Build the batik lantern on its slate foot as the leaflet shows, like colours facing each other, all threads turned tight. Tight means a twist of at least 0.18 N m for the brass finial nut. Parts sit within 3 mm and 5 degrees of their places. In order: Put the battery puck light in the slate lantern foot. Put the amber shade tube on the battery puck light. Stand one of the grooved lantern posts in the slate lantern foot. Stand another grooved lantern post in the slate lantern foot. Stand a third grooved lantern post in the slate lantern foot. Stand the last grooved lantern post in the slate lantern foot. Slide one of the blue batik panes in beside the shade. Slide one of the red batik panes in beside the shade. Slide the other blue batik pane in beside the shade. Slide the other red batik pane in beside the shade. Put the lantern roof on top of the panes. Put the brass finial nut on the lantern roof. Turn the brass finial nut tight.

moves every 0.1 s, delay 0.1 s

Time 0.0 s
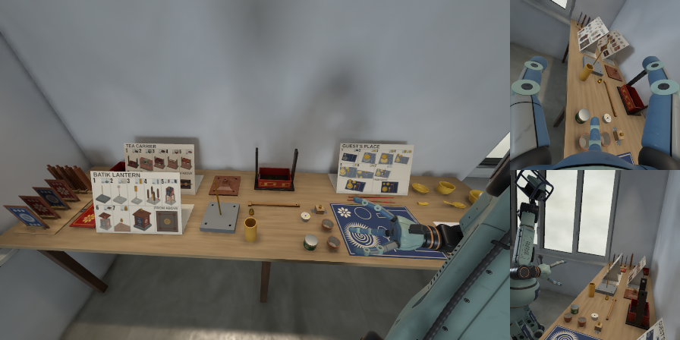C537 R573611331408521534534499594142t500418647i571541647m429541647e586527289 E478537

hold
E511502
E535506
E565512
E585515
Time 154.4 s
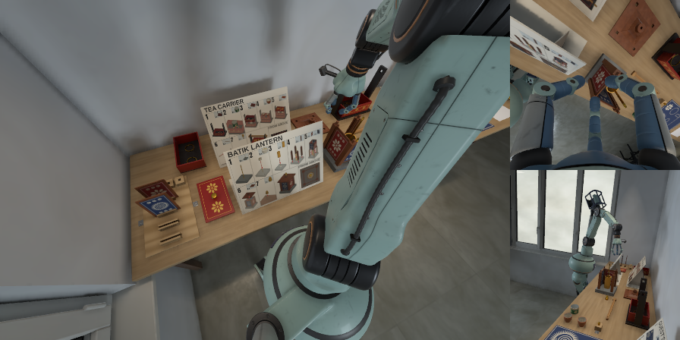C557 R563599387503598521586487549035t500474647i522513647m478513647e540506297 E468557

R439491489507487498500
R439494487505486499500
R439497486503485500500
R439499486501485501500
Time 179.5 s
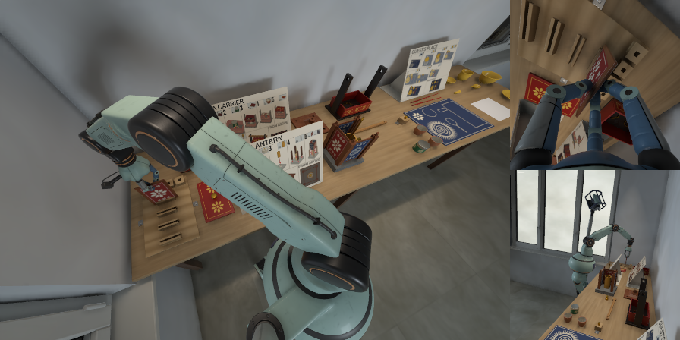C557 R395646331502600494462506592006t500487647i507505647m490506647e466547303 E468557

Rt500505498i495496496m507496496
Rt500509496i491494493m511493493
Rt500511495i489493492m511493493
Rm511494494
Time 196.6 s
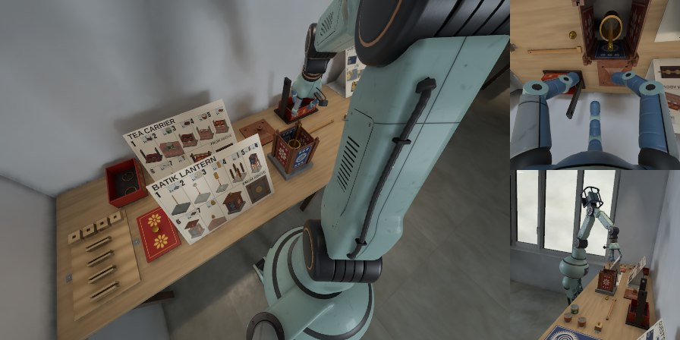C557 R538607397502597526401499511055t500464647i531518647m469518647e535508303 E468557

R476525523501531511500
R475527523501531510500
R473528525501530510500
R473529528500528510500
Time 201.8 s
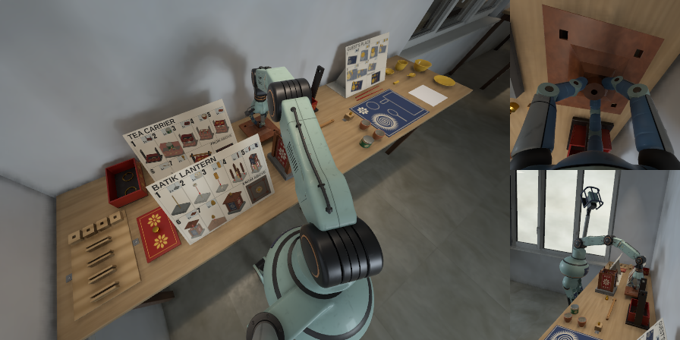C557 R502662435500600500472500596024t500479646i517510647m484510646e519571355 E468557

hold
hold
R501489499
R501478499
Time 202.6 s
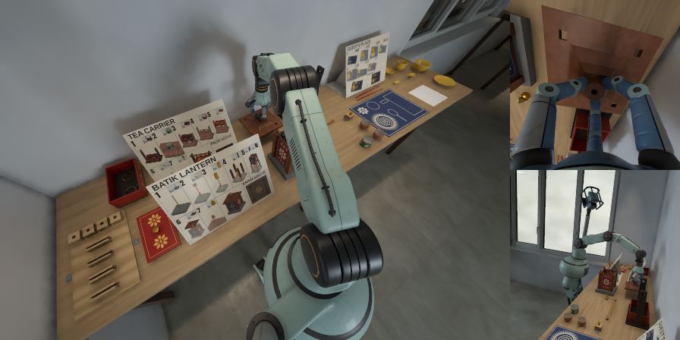C557 R504644433499600502473498596024t500479646i517510647m484510646e520557350 E468557

R513442483501501500500
R515445481500501500500
R517445478500502500500
R518447476499502500500
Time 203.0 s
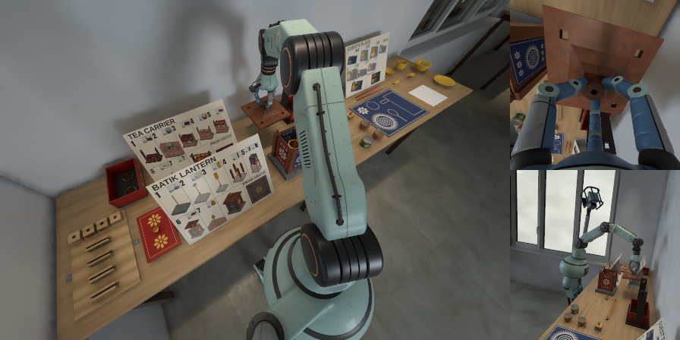C557 R510620425499600504475496597024t500479646i517510647m484510646e524538340 E468557

R520447474498502500500
R520451474498502500500
R520459475497502500500
R518471478496502500500
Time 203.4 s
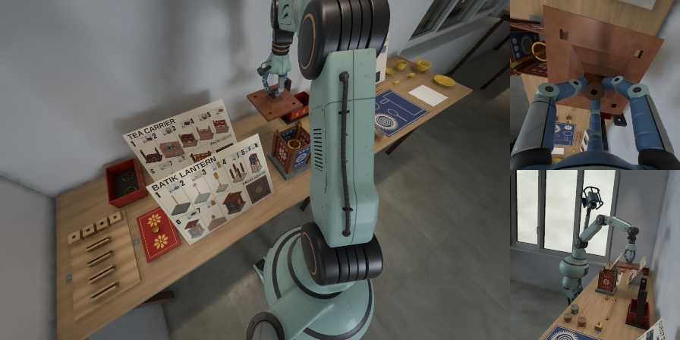C557 R517601415498600503477497597024t500479646i517510647m484510646e528527330 E468557

R512485485
R506496493498501500500
R502502497498500500500
R501503498
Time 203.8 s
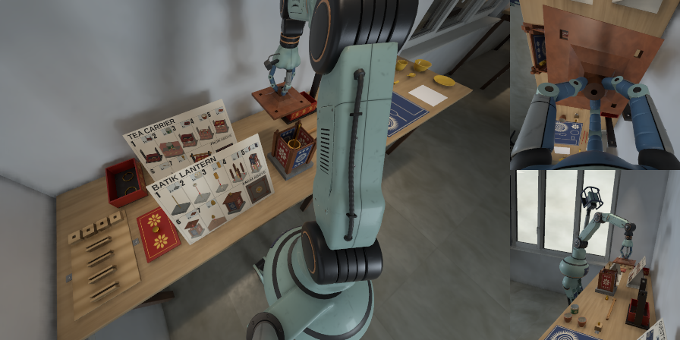C557 R522596410498600499479501598024t500479646i517510647m484510646e530522325 E468557

R501504498
R501505499
R501506499
R500505499
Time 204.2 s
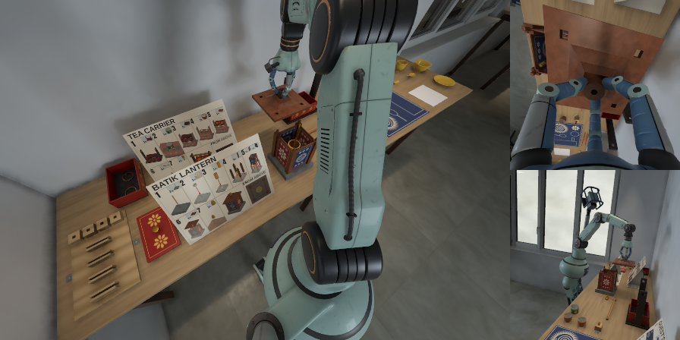C557 R522599409498600498479501598024t500479646i517510647m484510646e530522325 E468557

R500502500
R500500500
hold
hold
R505499493t500519491i478487487m518487489
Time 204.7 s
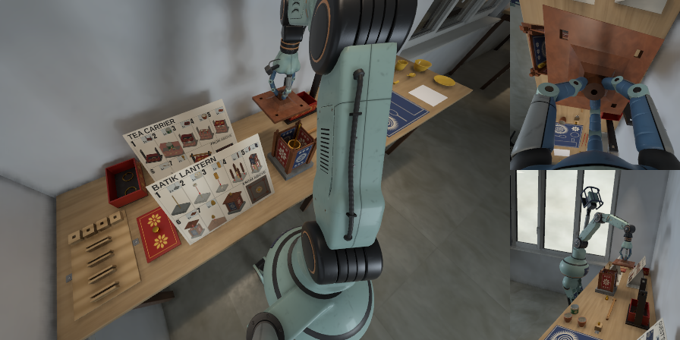C557 R522600409498600498479501598024t500479646i517510647m484510646e530522325 E468557

R510499486
R516498479
R520498473
R522498469
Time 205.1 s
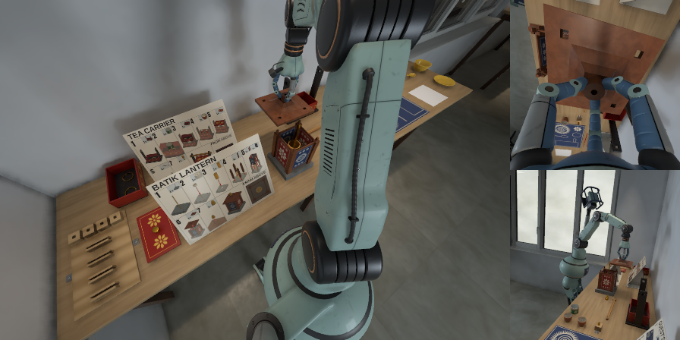C557 R527600402498600498479501598024t500479646i516511647m483510646e533516318 E468557

R523498468500500499500
R522498470
R520499473
R514503481
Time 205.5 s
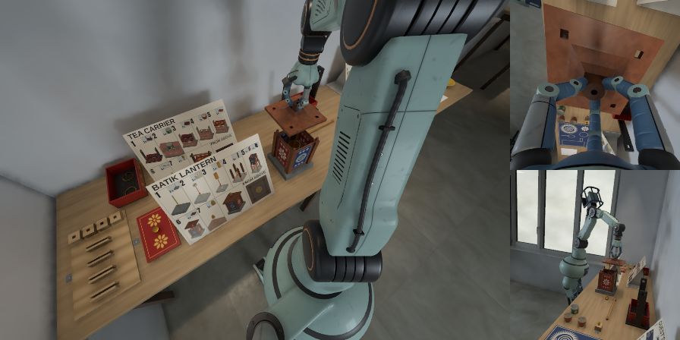C557 R536600390499600499479501598024t500479646i516511647m483510646e535511309 E468557

R509507488
R504508495
R501504499
R500502500
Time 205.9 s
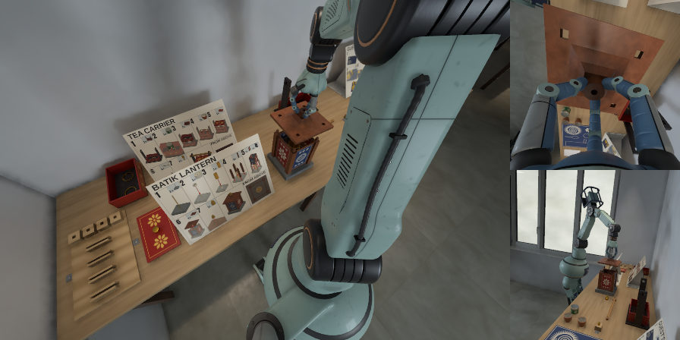C557 R540603384499600499479501598024t500479646i516511647m483510646e536509305 E468557

hold
hold
hold
R500499500500499500500
R500500500500498500500
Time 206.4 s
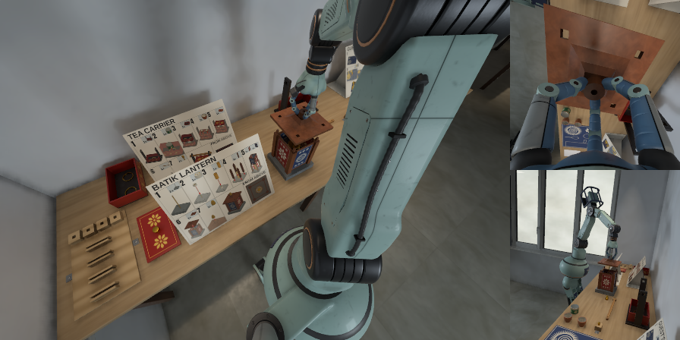C557 R540603384499600498478501598024t500479646i516511647m483510646e536509305 E468557

R500501499
R500503499500499500500
R500504500
R500504500i479486487m519488489
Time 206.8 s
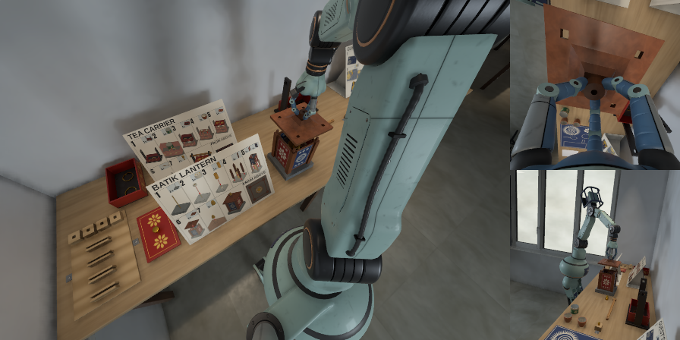C557 R540604384499600499476501597024t500479646i516511647m483510646e536509305 E468557

R500504500
R500505500
R500504500
hold
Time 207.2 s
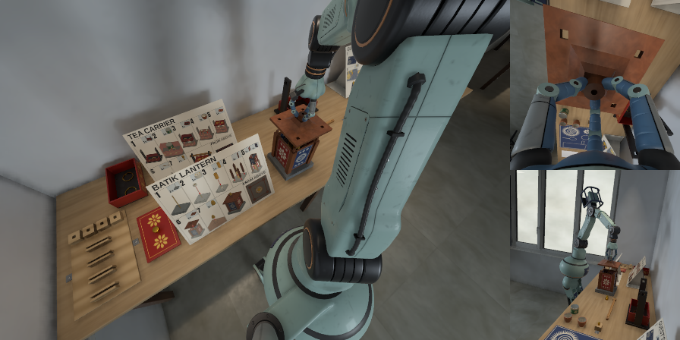C557 R540607384499600499476501597024t500479646i517511647m483510646e536510307 E468557

hold
hold
R500505499
R500511499
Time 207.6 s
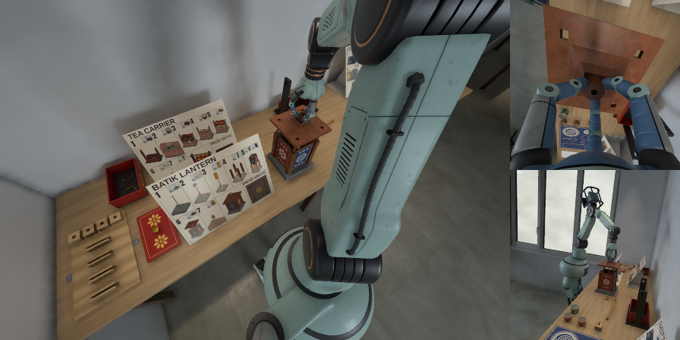C557 R540608384499600499476501597024t500479646i517511647m483510646e536510307 E468557

R500516500
R500519500
R500523500t500518491m520488488
R500513500500499500500
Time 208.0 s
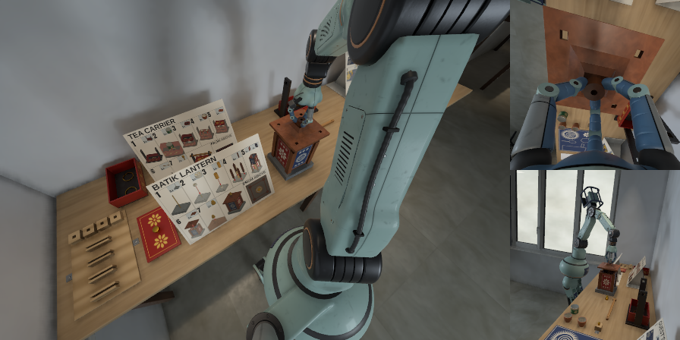C557 R540616384499600498476501597024t500479646i516511646m483510646e536512309 E468557

R500504499
hold
hold
hold
R500501500
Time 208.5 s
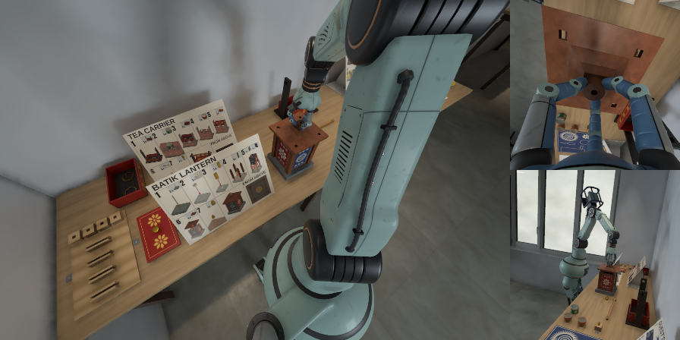C557 R540617384499600499476501597024t500479646i516511646m484510646e536512310 E468557

R500503500
R500505500
R500505500
R500505500
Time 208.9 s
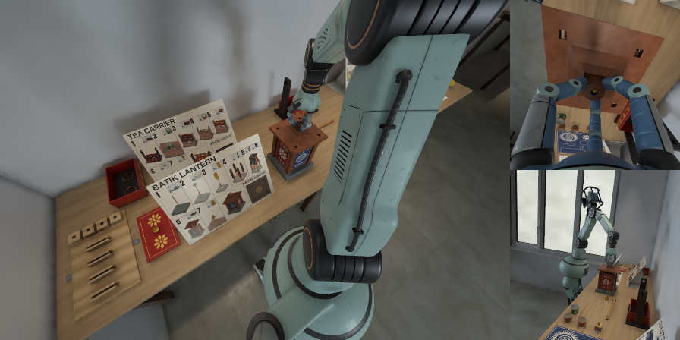C557 R540619384499600499476501597024t500479646i516510646m484510646e536512311 E468557

R500507499
R500509499
R500499500
hold
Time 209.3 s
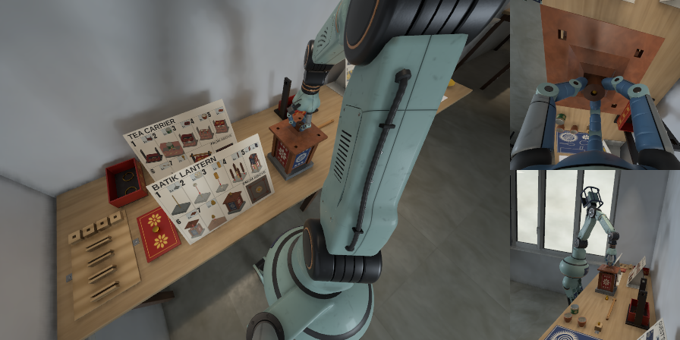C557 R540619385499600499476500597023t500479646i516510646m484510646e536512311 E468557

hold
hold
hold
hold
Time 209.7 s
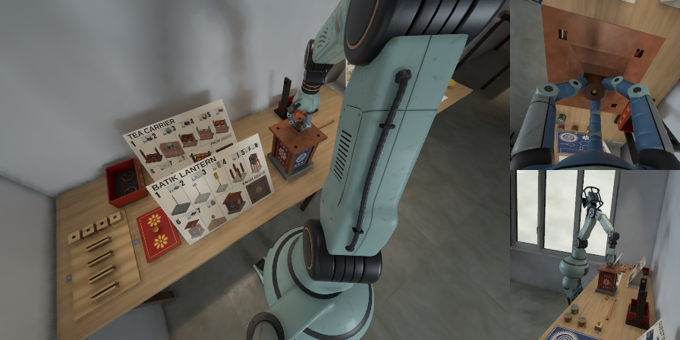C557 R540619384499600499476501597024t500479646i516510646m484510646e536512311 E468557

hold
R500501499
R500503499
R500504500
R500505500
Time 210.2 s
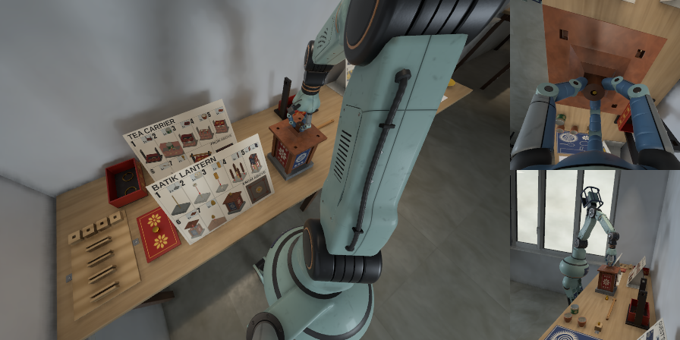C557 R540620384499600499476501597024t500479646i516510646m483510646e536512312 E468557

R500506499
R500508499
R500511499
R500499500
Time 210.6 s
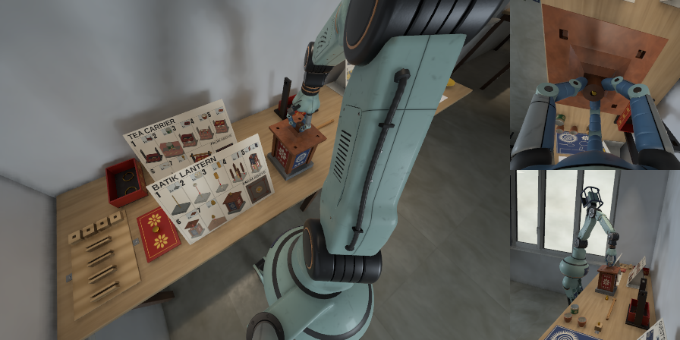C557 R540620385499600500475500597023t500479646i516510645m483510646e536513312 E468557

hold
hold
hold
hold
hold
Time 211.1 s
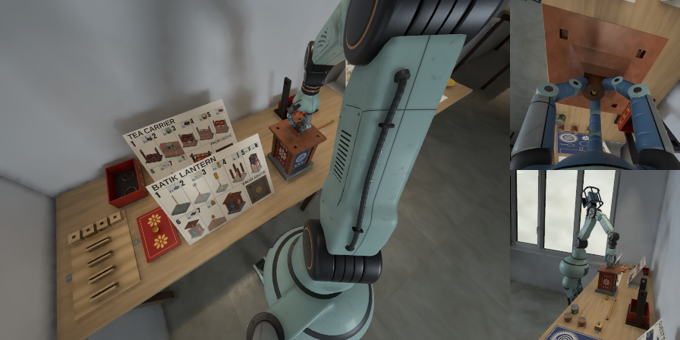C557 R541620385499600499476501597024t500479646i516511646m483510646e536513312 E468557

R500499499500503500500
R500498499500504500500
R499498499500503499500
hold
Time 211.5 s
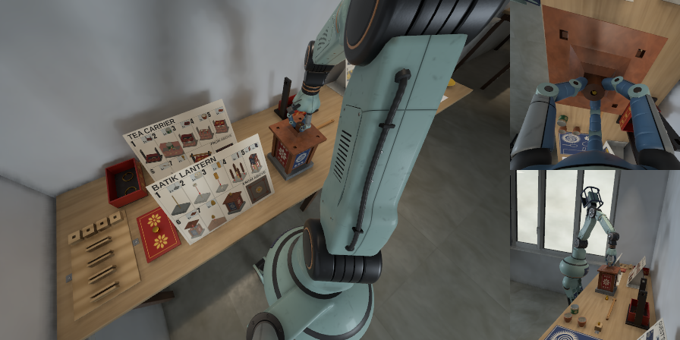C557 R540620384499600499479501598024t500479646i516510646m483510646e536512311 E468557

hold
R500497500
R500495500
R500495500t500518492i478487487m519488489
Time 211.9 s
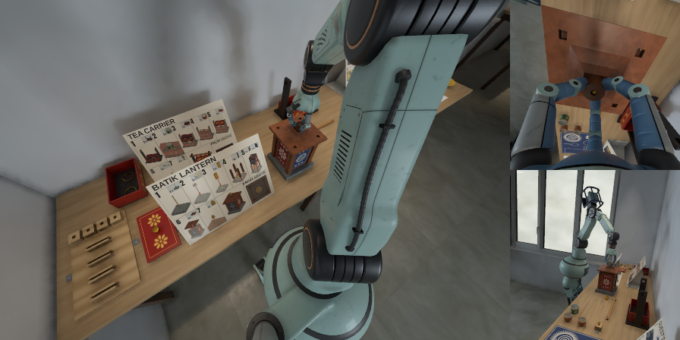C557 R540619384500600499480501598024t500479646i516511646m484510646e536512311 E468557

hold
hold
hold
R500500500
R500502500
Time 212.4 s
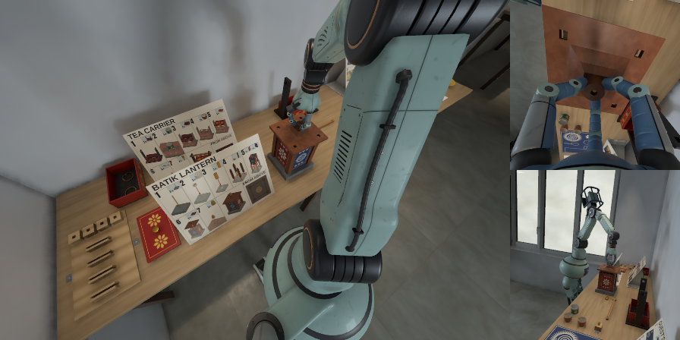C557 R540618384500600499480501598024t500479646i516511646m483510646e536512311 E468557

R500504500
R500504500
R500504499
R500504499
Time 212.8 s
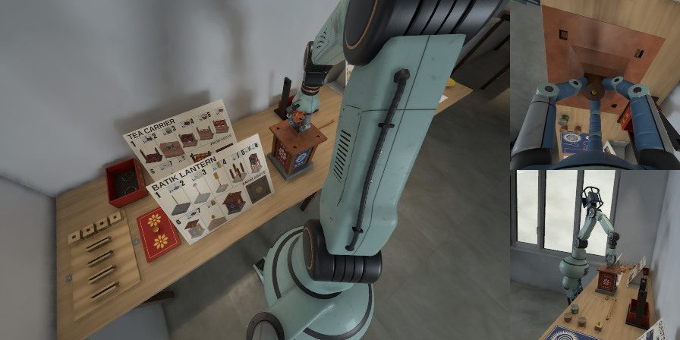C557 R540620384500600499480501598024t500479646i516511646m483510646e536513312 E468557

R500504500
R500504500
R500503500
R500503500
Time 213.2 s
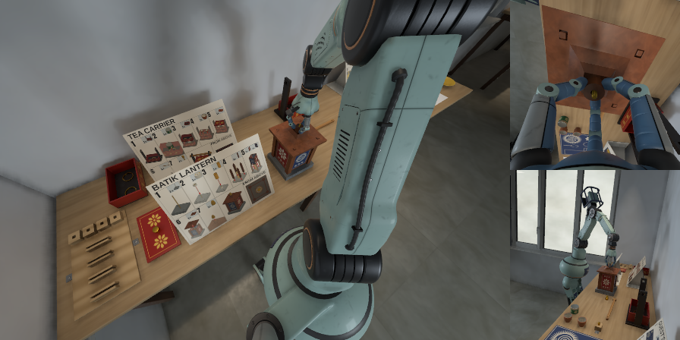C557 R540623384500600499480501598024t500479646i516511646m483510646e536513313 E468557

R500503500
hold
hold
R500499500
hold
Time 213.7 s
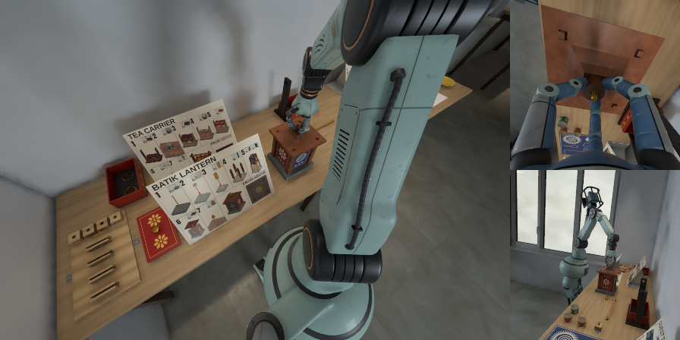C557 R540623384500600499480501598024t500479646i516511646m483510646e536513313 E468557

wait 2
R500500500t500511496i486491493m512492494
Rt500502499i497498499m502499499
Rt500498500i501501500m499501500
Rt500496500i503502500m497502500
Rt500493500i508504500m493504500
Rt500491500i511505500m490505500
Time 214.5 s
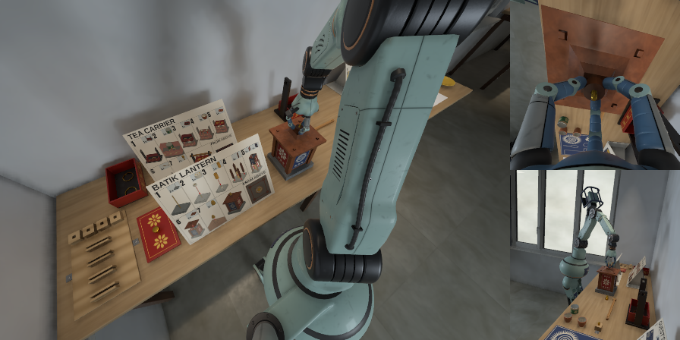C557 R540623385500600499480501598029t500476647i518512647m481512646e536513313 E468557

Rt500494500i508503500m493503501
hold
Ri501500500
hold
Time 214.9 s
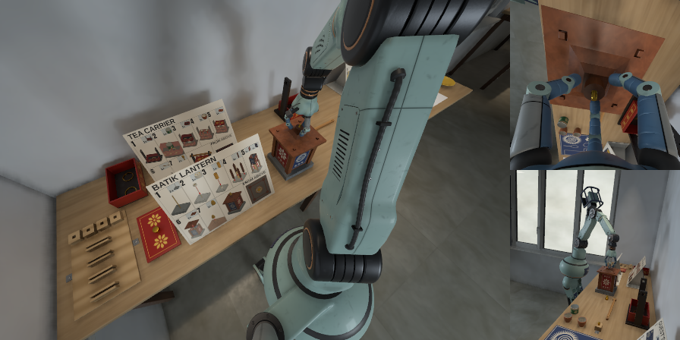C557 R540623385500600499480501598048t500468647i528516647m473516647e536513313 E468557

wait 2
R500490500t500501500i499500500
R501480500
R503474501500502500500
R506473504501504500500
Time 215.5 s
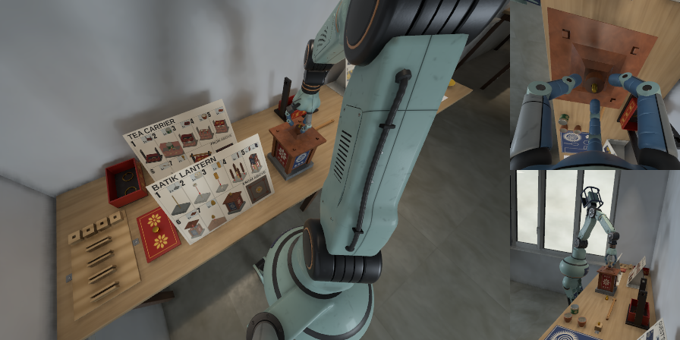C557 R541618385500600499480501598047t500469647i527516647m473516647e536512311 E468557

R514473510503511500500
R521476515504520501500
R525481519503528501500
R528487520502533501500
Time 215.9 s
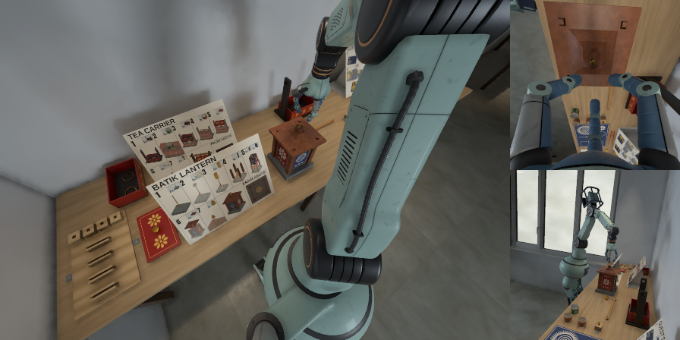C557 R549605391499600504508496600046t500469647i527516647m473516647e539511309 E468557

R527492519500534502500
R525494518500535503500
R524496518500536503500
R523498517499535503500
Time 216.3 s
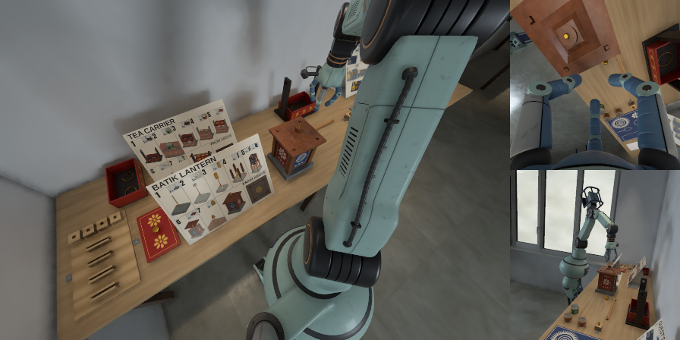C557 R560603399497600505558498582046t500469647i527516647m473516647e544515315 E468557

R522502516499534503500
R522507516500535503500
R520514516500534503500
R518521516500532503500
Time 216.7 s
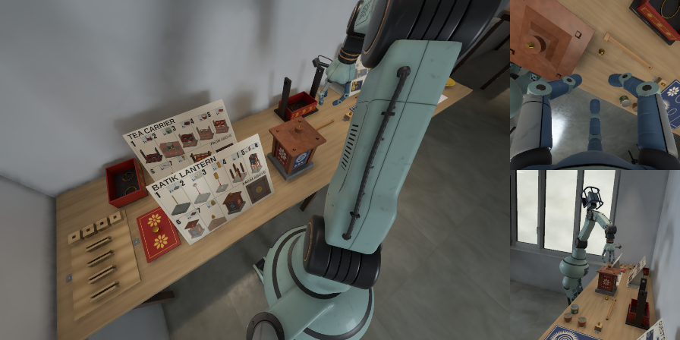C557 R568604405495600505588502548046t500469647i527516647m473516647e548519321 E468557

R515534515499528504500
R512546513497524504500
R507556511497518503500
R502560508498513503500
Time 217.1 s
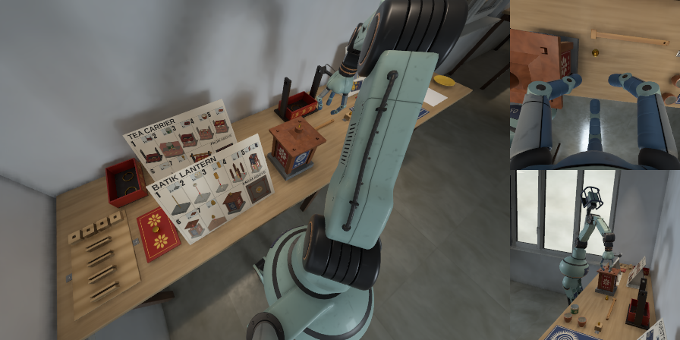C557 R574624412491599504599509508046t500469647i527516647m473516647e555531333 E468557

R497561504499508502500
R494561502499505501500
R492556501499503501500
R492549500
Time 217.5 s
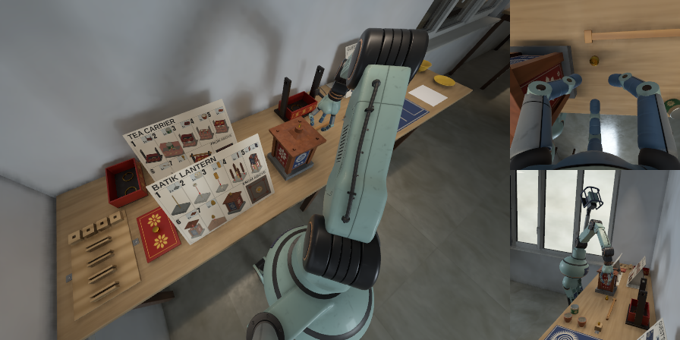C557 R573647413488599502599512498046t500469647i527516647m473516647e557540340 E468557

R493541499
R495531499
R496522498
R497515499
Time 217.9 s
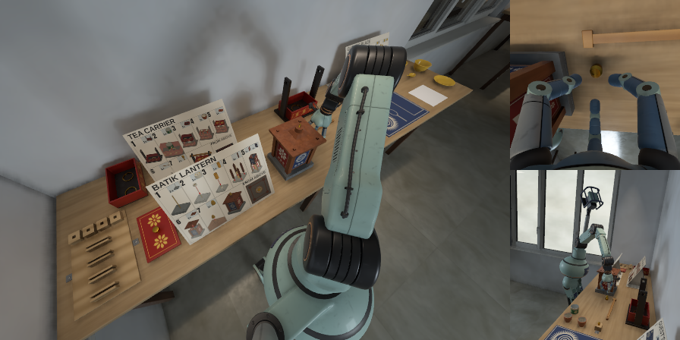C557 R570664413488599502599512498046t500469647i527516647m473516647e557549346 E468557

R498508500500501500500
hold
hold
hold
R500504500
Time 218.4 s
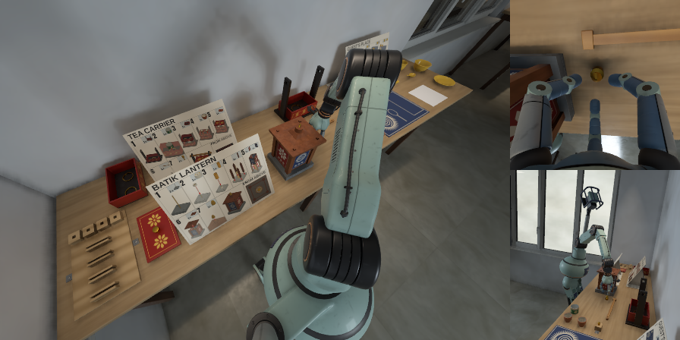C557 R569666413488599502599512497046t500469647i527516647m473516647e557550347 E468557

R500510501
R499518502501500500500
R498522502
R498521501
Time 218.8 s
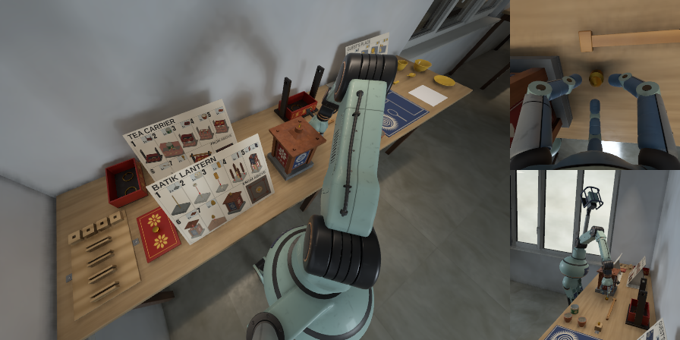C557 R569673413488599503599512497046t500469647i527516647m473516647e557555349 E468557

R498519500
R498513500
R499508500
hold
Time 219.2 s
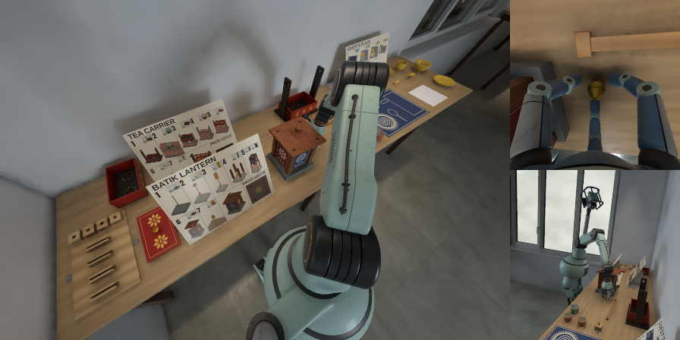C557 R568679414488599503599512497046t500469647i527516647m473516647e557558351 E468557

hold
hold
Rt500505500i496497500m505497500
hold
Rt500505500i496497500m505497500
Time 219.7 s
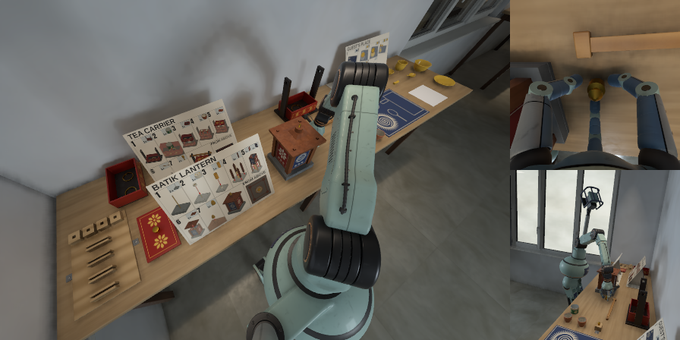C557 R568679414488599503599512497039t500473647i524514647m476514647e557559351 E468557

Rt500505500i495497500m505497500
Rt500505500m505497500
Rt500505500i495497500m505497500
Rt500505500i495497500m505497500
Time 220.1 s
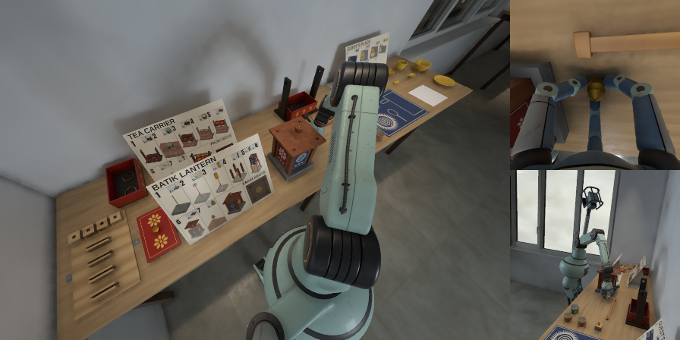C557 R568679414488599503599512497029t500478647i520511647m481511647e557559351 E468557

Rt500505500i499500500m501499500
Rt500503500m501500499
Rt500503498i494497497m507497497
Rt500506497i489493495m511494495
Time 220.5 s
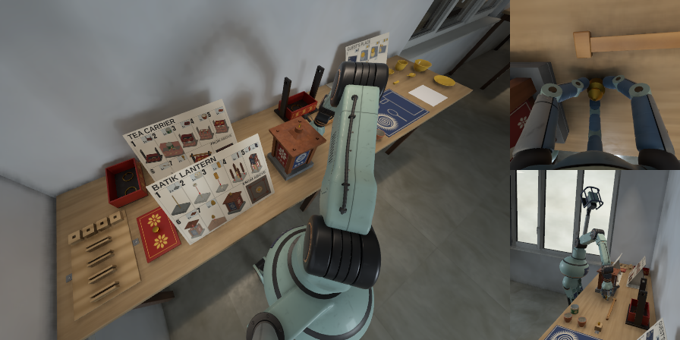C557 R568679414488599503599512497025t500482647i519511647m482511647e557559351 E468557

Rt500508496i486492494m514492494
Ri487493494
hold
hold
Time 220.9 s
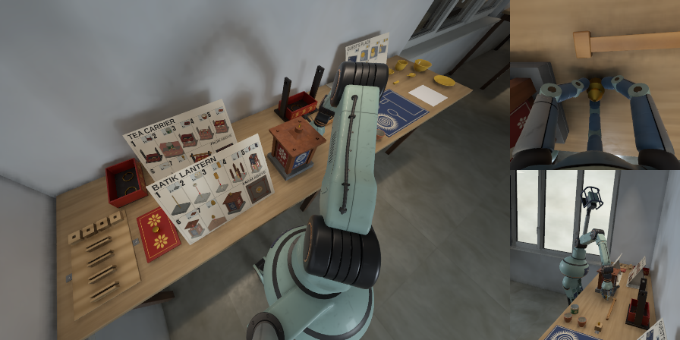C557 R568679414488599503599512497022t500482646i518510647m483509647e557559351 E468557

R500497500
R500492500
R500486500
R500482500
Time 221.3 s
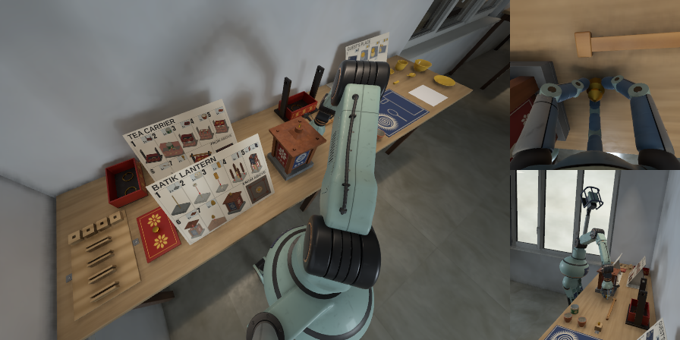C557 R568676414488599503599512497022t500482646i518510647m483509647e557556350 E468557

R500484500
R500487500
R500493500
hold
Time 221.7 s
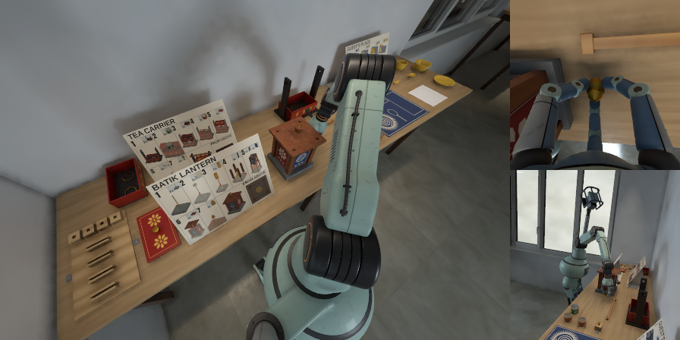C557 R568671414488599503599512497022t500482646i518510647m483509647e557553348 E468557

hold
hold
R502490500
R504478500500499500500
R506466500500498500500
